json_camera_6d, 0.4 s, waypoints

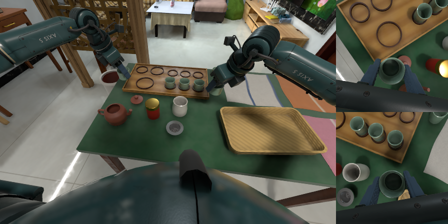R 179 -97 516, -18 30 94, 89 -36 28, 50. L -183 -167 570, 27 45 85, 60 61 -52, 50. Base. Head 8 50. Camera 459, 0 -64 -76
{"right": {"position": [0.179, -0.097, 0.516], "rotation": [-0.417, -0.886, 0.201, 0.891, -0.355, 0.284], "gripper": 0.050}, "left": {"position": [-0.183, -0.167, 0.570], "rotation": [0.750, -0.653, 0.107, 0.603, 0.607, -0.518], "gripper": 0.050}, "base": [0.000, 0.000, 0.000], "head": [0.140, 0.871]}

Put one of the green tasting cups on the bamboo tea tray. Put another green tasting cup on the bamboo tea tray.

{"right": {"position": [0.179, -0.097, 0.516], "rotation": [-0.417, -0.886, 0.201, 0.891, -0.355, 0.283], "gripper": 0.048}, "left": {"position": [-0.183, -0.167, 0.570], "rotation": [0.750, -0.653, 0.107, 0.603, 0.607, -0.518], "gripper": 0.047}, "base": [0.046, 0.000, 0.004], "head": [0.139, 0.868]}
